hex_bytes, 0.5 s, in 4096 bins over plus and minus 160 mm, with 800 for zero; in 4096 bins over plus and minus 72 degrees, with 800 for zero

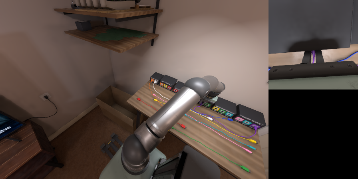R 600 640 486, 11 98 14, 78 0 -63, 11. Base. Camera 684, 0 70 72, 100 0 0

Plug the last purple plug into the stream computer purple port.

8018008007FE7F8803CFD800800800
